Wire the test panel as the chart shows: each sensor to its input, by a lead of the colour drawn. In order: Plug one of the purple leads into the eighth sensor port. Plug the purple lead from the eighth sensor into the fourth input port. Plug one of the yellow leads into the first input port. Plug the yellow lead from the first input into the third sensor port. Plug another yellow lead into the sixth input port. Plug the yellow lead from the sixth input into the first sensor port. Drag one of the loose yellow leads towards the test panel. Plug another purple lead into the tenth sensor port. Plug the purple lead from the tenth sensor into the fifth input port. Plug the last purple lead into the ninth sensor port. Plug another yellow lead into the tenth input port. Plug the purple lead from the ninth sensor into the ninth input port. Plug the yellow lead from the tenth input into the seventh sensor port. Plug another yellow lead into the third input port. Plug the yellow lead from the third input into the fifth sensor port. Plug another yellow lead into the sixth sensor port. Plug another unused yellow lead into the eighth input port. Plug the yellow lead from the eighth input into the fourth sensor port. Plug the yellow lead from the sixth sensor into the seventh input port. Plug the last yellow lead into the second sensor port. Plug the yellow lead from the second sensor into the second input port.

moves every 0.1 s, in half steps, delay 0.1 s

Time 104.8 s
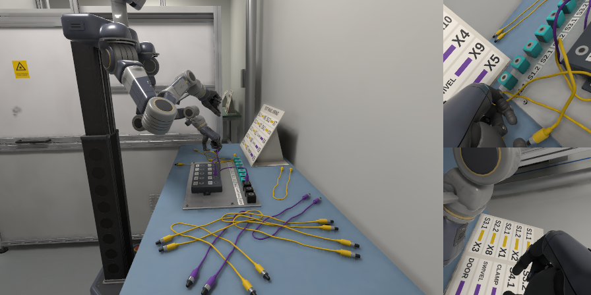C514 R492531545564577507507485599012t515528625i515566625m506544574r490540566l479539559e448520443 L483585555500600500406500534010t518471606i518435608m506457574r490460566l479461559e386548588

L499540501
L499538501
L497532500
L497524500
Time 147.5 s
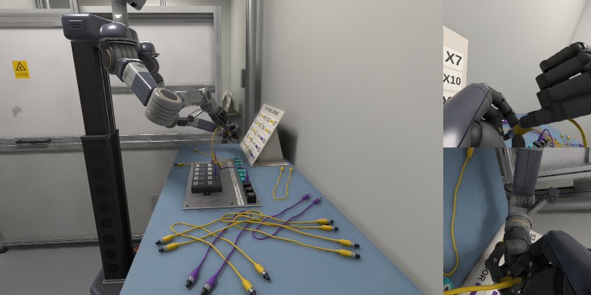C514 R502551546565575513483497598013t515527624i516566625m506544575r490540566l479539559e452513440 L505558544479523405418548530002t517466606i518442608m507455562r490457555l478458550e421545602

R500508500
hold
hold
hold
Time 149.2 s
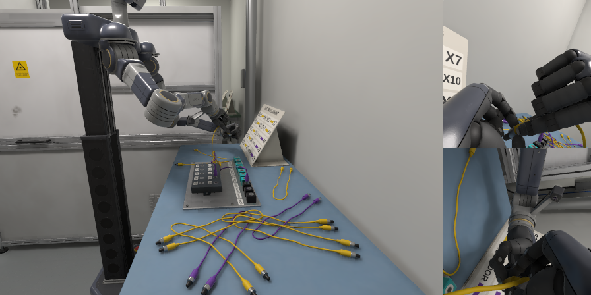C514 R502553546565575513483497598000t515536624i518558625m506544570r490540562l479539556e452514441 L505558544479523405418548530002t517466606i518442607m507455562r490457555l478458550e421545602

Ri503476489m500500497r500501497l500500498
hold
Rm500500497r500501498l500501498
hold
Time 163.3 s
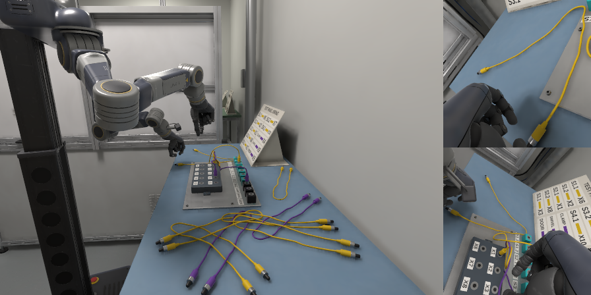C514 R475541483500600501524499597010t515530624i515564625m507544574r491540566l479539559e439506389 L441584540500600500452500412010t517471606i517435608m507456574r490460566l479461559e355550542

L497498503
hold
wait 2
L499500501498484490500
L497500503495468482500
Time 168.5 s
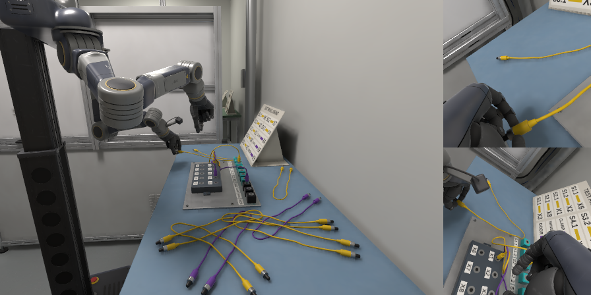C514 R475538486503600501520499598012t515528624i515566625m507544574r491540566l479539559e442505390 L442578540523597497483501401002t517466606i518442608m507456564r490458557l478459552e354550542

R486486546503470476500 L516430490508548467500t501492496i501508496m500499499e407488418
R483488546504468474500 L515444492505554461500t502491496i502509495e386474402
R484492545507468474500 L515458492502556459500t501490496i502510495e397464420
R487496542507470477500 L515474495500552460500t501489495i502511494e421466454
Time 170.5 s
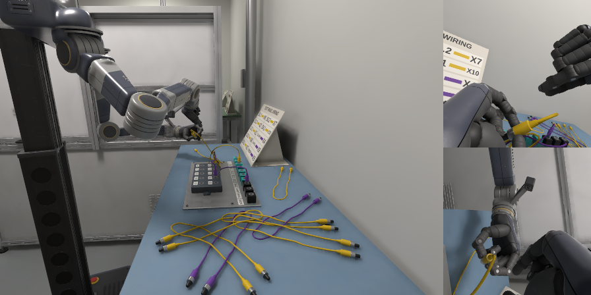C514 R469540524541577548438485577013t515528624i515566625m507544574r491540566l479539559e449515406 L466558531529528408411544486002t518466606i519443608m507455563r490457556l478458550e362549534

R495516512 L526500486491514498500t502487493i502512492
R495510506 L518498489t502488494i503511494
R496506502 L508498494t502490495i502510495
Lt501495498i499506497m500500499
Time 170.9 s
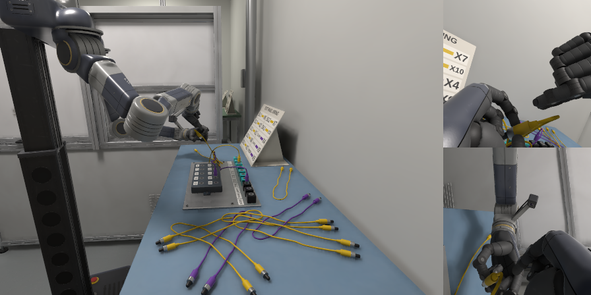C514 R468544526542577549438485577013t515528624i515566625m507544574r491540566l479539559e448517409 L472558528520522405411545491002t517465605i522443608m507455563r490457556l478458550e376547534

hold
hold
hold
L497500500
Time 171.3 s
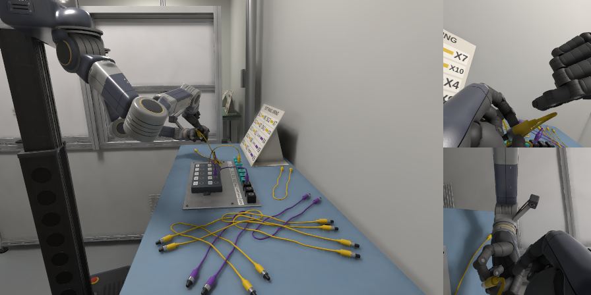C514 R468544526542577549438485577013t515528624i515566625m507544574r491540566l479539559e448518409 L472558528521522405411545491002t518466606i518442608m507455562r490457556l478458550e377547534

hold
hold
hold
R499506501501500499500
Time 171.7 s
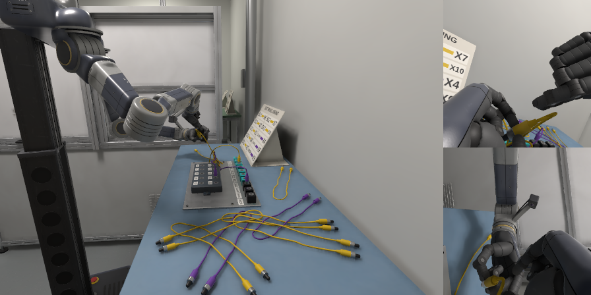C514 R468544526542577549438485577013t515528624i515566625m507544574r491540566l479539559e448518409 L472558528521522405411545491003t518466606i518442608m507455562r490457556l478458550e377547534

R497514503
R498522506
R499528507e499506504
R499526507
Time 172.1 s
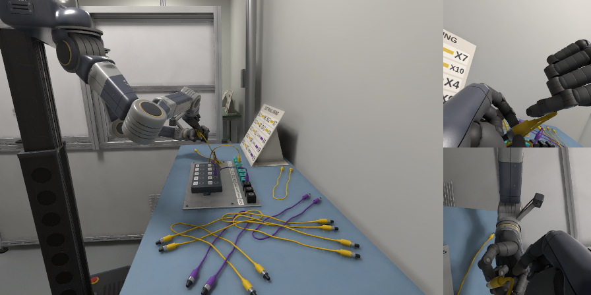C514 R469547527542576549438485577013t515528624i515566625m507544574r491540566l479539559e447519409 L472558528521522405411545491003t518466606i518442608m507455562r490457556l478458550e377547534

R499520504
R497514503
R497508500
R497502500
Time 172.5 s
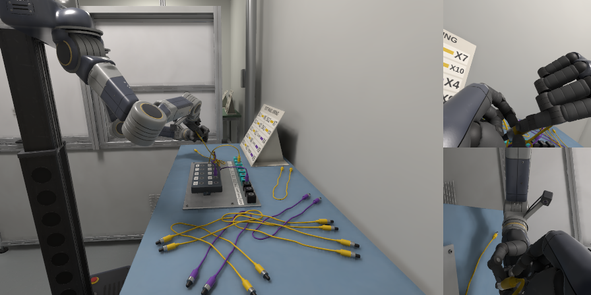C514 R469552528542576549438485577013t515528624i515566625m507544574r491540566l479539559e446520410 L472558528521522405411545491003t518466606i518442608m507455562r490457556l478458550e377547534

hold
hold
hold
hold
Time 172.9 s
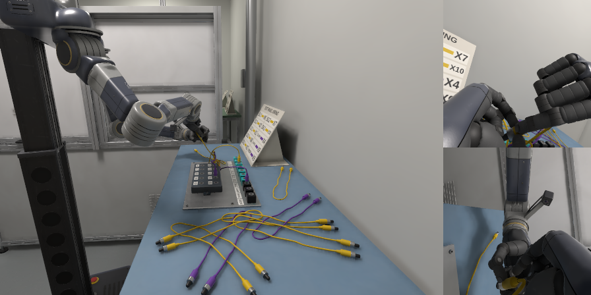C514 R469552528542576549438485577013t515528624i515566625m507544574r491540566l479539559e446521410 L472558528521522405411545491003t518466606i518442608m507455562r490457556l478458550e377547534

hold
hold
hold
hold
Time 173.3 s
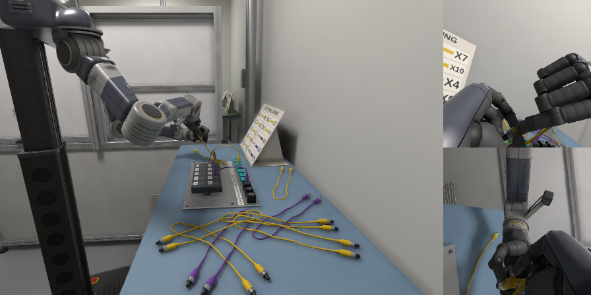C514 R469552528542576549438485577013t515528624i515566625m507544574r491540566l479539559e446521410 L472558528521522405411545491003t518466606i518442608m507455562r490457556l478458550e377547534

R497500500503500497500t500505500i500495500
R499502499505498497500
Rt500505500i500495500
Rt500504500i501495500
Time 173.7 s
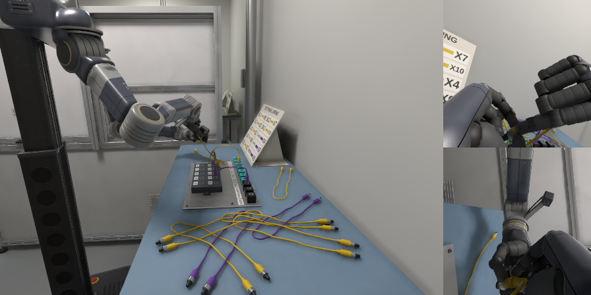C514 R469553528543574551437484576006t515532624i515562626m507544574r491540566l479539559e445522410 L472558528521522405411545491003t518466606i518442608m507455562r490457556l478458550e377547534

Rt500504500i501495500
Rt500504500i500499500
Rt501505499i501493498
Rt502515495i503482494m500499497r500500498l500501498
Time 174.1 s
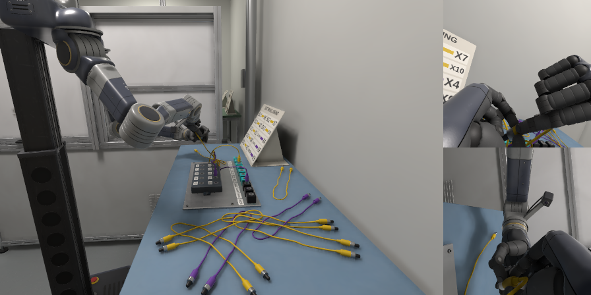C514 R469553528542574552437484576003t515534625i516560626m507544574r491540566l479539559e445522410 L472558528521522405411545491003t518466606i518442608m507455562r490457556l478458550e377547534

Rt503524490i505474489m500500497r500500497l500500497
Rt503525489i505473488m500500497l501500497
Rm500500497r500500497l501500498
Rm500500497r500500497l501501498
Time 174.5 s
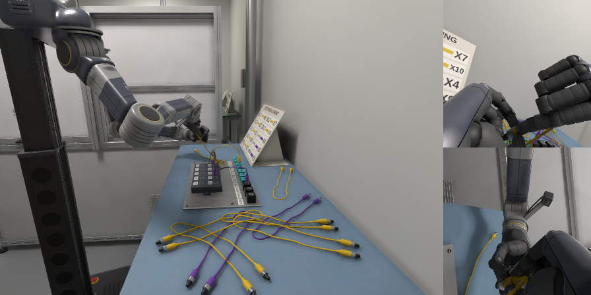C514 R469553528542574552437484576000t515536624i516558626m507544571r491540563l479539556e445522410 L472558528521522405411545491003t518466606i518442608m507455562r490457556l478458550e377547534

R496500499m500500497l500500498
Rm500500497r500500497l500500498
hold
Ri505473488m500500497r499500497l500501498
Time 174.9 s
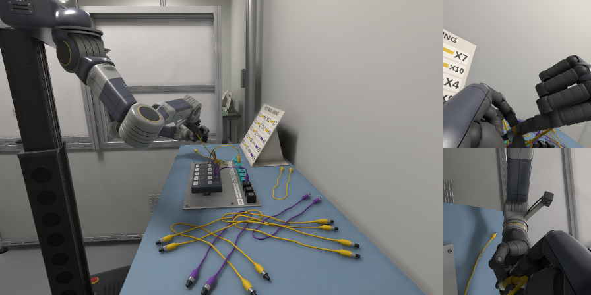C514 R469553528543574552437484576000t515536624i516558626m507544567r491540560l479540554e445522410 L472558528521522405411545491003t517466606i518442608m507455562r490457556l478458550e377547534

hold
Rt503525490m500500497r500501498l500501498
Lt501497499i501503499
Lt501500500i500501500
Rm500501499r499502499l500501499 Lt500501500i500499500
Lt500503500i499497499
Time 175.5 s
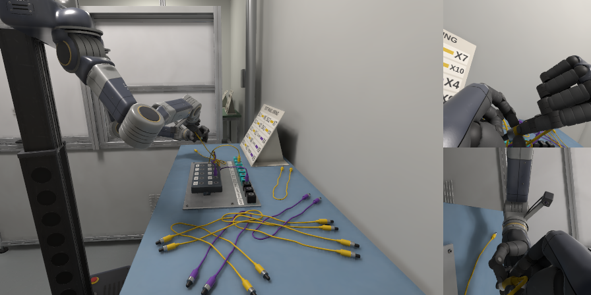C514 R469553528542574552437484576001t515536624i516558626m507544563r491541557l479541551e445522410 L472558528521522405411545491004t518467607i518442609m507455562r490457556l478458550e377547534

Lt500504500i500496499
Lt500506501i499494500m500501503r500501502l500501501
Lt500504499m500502507r500504504l501502505
Lt500500499m500501508r500501505l500502504
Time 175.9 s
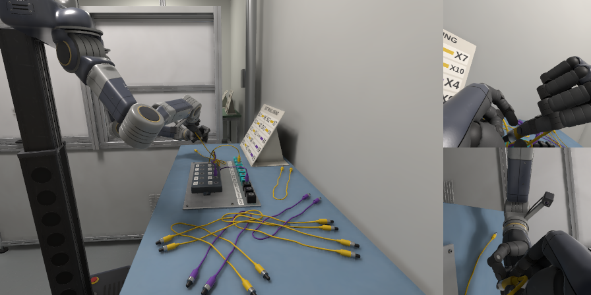C514 R469553528542574551437484576001t515536624i516558626m507545563r490542556l478542551e445522410 L472558528521522405411545491012t517473607i518436608m507456564r490458557l478458551e377547534

L499500504m499501507r500501503l501502505
L498502514m499500505r500499504l500501504
L499506531t500499500i500501499m500500504r500501505l501501504
L499512550l500500502
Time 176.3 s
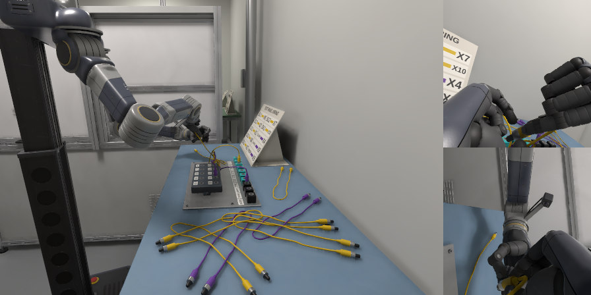C514 R469553528542574552437484576001t515536624i516558626m507545563r490542556l478542551e445522410 L472559530521522405411545491011t517472606i517435608m506457573r490459563l478461557e378547534

R500498497497502503500 L494514570507496501500i500501500r500500502l500500502
R502498491492504506500 L487512584519490503500r500500501l500500501
R503498484483510517500 L478510588530484508500
R509502478470516527500 L474506587542478513500
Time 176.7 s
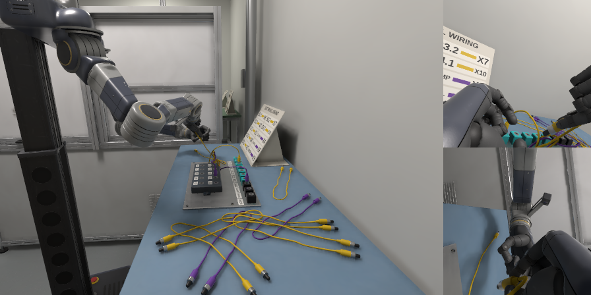C514 R469553526540578547439485578001t515536624i516558626m507545563r490542556l478542551e446521409 L471562547525531408411544490010t518471606i517435608m507457574r490460566l478461560e383545539

R513512474463520539500 L473506585548474518500
R517524472460522545500e546456530 L475506579548470521500
R517540472464520543500 L476508575548470524500
R514556475472518534500 L477508571547472525500
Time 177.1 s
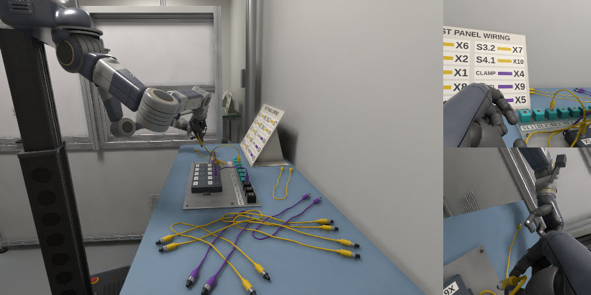C514 R472558520519597518456492589001t515536624i516558626m507545563r490542556l478542551e454512414 L466565566535565432407535486010t518471606i517435608m507457574r490460566l478461560e377547540

R509562481482512524500 L480510568546472527500
R503560487492506512500 L480512568544470531500
R501550493497502503500e492516509 L480514568543470533500
R500534497e498508506 L482518569540472536500
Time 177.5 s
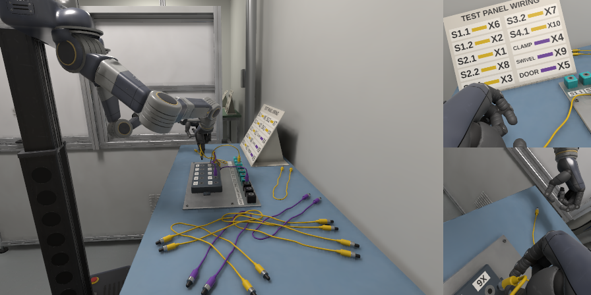C514 R473571516504600506464496593001t515536624i516558626m507545563r490542556l478542551e455514418 L461569583528590466406520474010t518471606i517435608m507457574r490460566l478461560e373548539

R499520499 L482524569538472536500
L484530566533474535500
L485536559524480530500
L487540548515488519500
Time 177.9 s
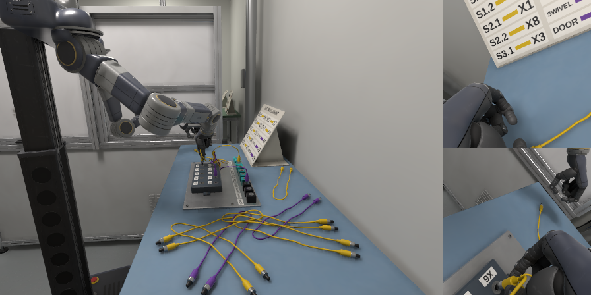C514 R474575515504600505464496593001t515536624i516558626m507545563r490542556l478542551e455516419 L457574598510599493408506460010t518471606i517435608m507457574r490460566l478461560e376547540

L489538530508494509500
L492530515
L495520506
hold
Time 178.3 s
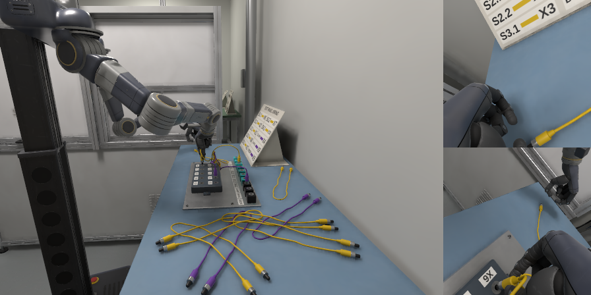C514 R474575515504600506464496593001t515536624i516558626m507545563r490542556l478542551e455516419 L455583606500600500411500455010t518471606i517435608m507457574r490460566l478461560e378547541

hold
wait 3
L500498497
hold
hold
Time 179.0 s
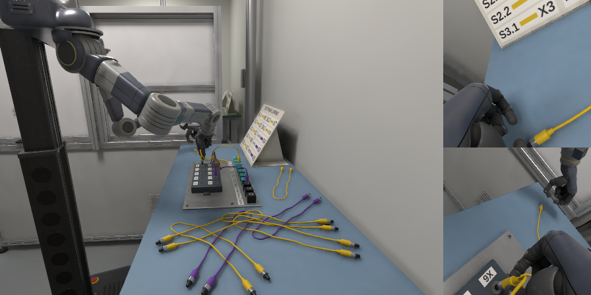C514 R474575515504600506464496593001t515536624i516558626m507545563r490542556l478542551e455516419 L455583606500600500411500455010t518471606i517435608m507457574r490460566l478461560e378547541

hold
R497502500
R497504500501500501500
R499504499
R499504499
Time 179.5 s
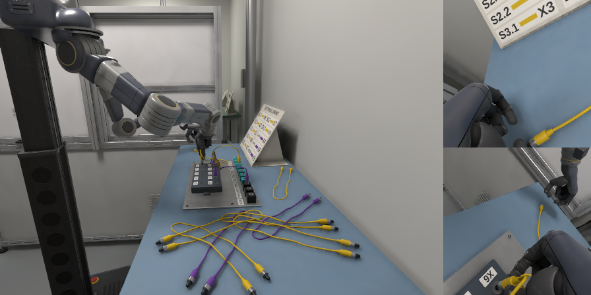C514 R474576516504600506464496593001t515536624i516558626m507545563r490542556l478542551e454516419 L455583605500600500411500455010t518471606i517435608m507457574r490460566l478461560e378547541

R499508499
R499508499
R497504500
hold
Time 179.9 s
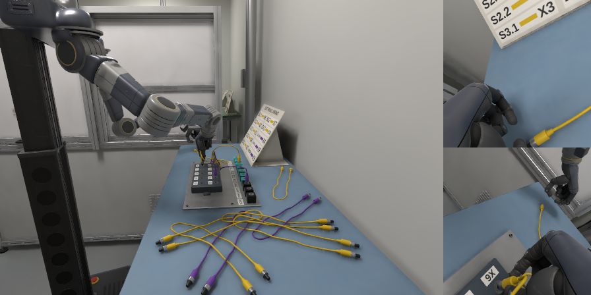C514 R474577516504600506464496593001t515536624i516558626m507545563r490542556l478542551e454517419 L455583605500600500411500455010t518471606i517435608m507457574r490460566l478461560e378547541

R499502499
hold
hold
R499506499
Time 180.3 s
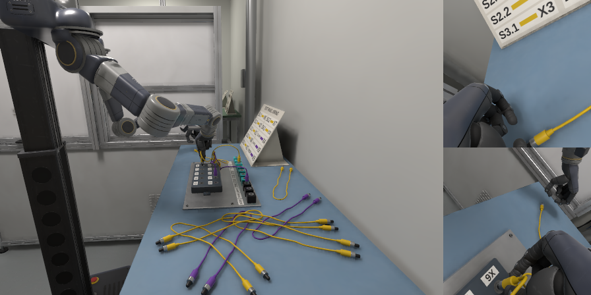C514 R474577516504600506464496593001t515536624i516558626m507545563r490542556l478542551e454517419 L455583605500600500411500455010t518471606i517435608m507457574r490460566l478461560e378547541

R497510497
R497514497
R499516499
R499518499
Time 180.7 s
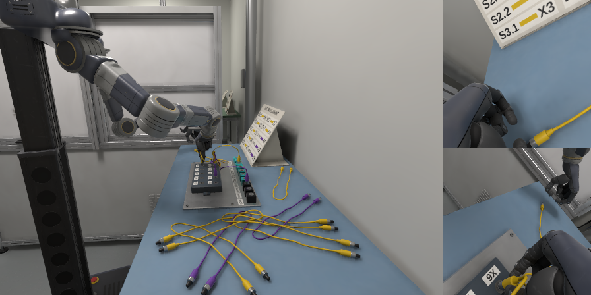C514 R474578516504600507464495593001t515536624i516558626m507545563r490542556l478542551e453518419 L455583605501600500411501455010t518471606i517435608m507457574r490460566l478461560e378547541

R497522497
R498522496
R500520497
hold
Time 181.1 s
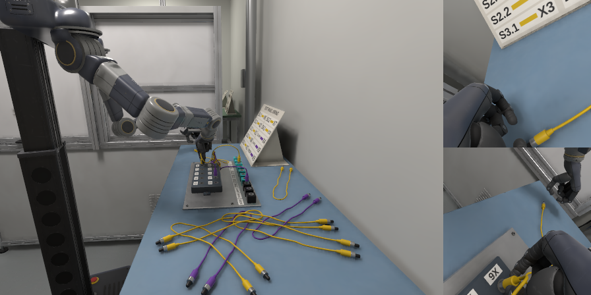C514 R474580516504600507464495593001t514536624i516558626m507545563r490542556l478542551e453518420 L455583605501600500411501455010t518471606i517435608m507457574r490460566l478461560e378547541

hold
hold
R497510497t503522491i504476489r500501500 L499512499501498501500
R497506497t503521492i504477490 L497524497
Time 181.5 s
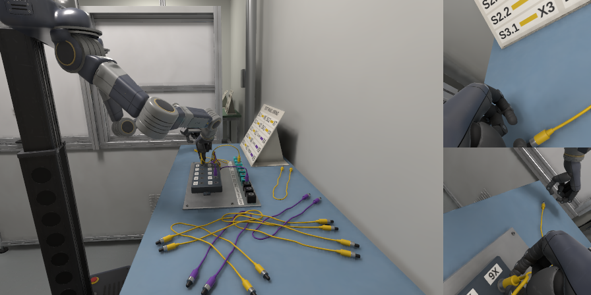C514 R474580516504600507464495593001t514536624i516558626m507545563r490542556l478542551e453519420 L455584606501600500411501455010t518471606i517435608m507457574r490460566l478461560e378547541

R499504499t503515495i503484494m500500502r500500502l500499501 L497536497
Rt502503499i501497498m499499505r500499504l501498505 L499542499
R500500497t501495500i499505499m499497508r500498508l500499506 L499540499
R497494497t500494500i498506499m500499508l501498507 L499534499
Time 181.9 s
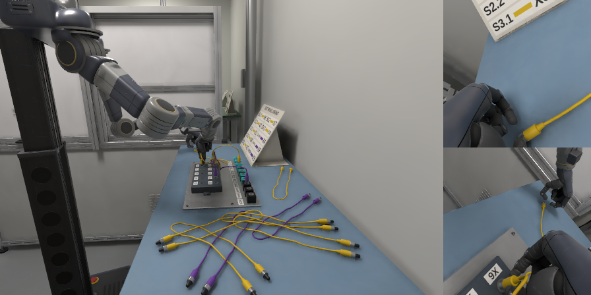C514 R474580516504600506464495593002t515535624i517559625m506544566r490542559l478540554e453518420 L455592605500600501411500454010t518471606i517435608m507457574r490460566l478461560e376547541

R497482497t500494500i498506500r500499505 L497524500
R497470497i499503500m500500502r500500502e511482496 L497514500
R499462499t501498500m500500502r500500501l500500501 L499506499
R497462500i500499500 L499504499
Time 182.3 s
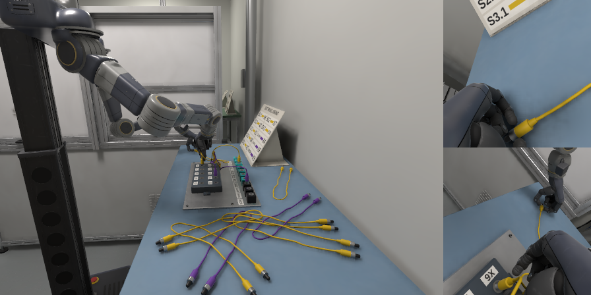C514 R474575515504600506464496593010t514529624i515565625m506543573r490540565l479539559e454517419 L455597605500600501411500454010t518471606i517435608m507457574r490460566l478461560e376547541

R497470500 L499504499
R499482499t500501500 L499504499
hold
R497496500 L497504497
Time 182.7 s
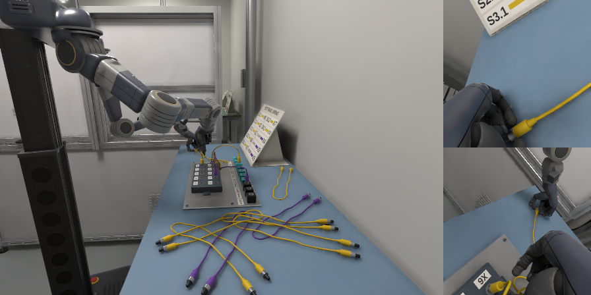C514 R474570515504600506464496593010t515529624i515564625m507543574r490540566l479539560e455514418 L455597605500600501411501454010t518471606i518436607m507457574r490460566l478461560e376547541

L497504497499500501500t500496500i500503500
Lt500495500i500504500
Li500504501
Li500504501
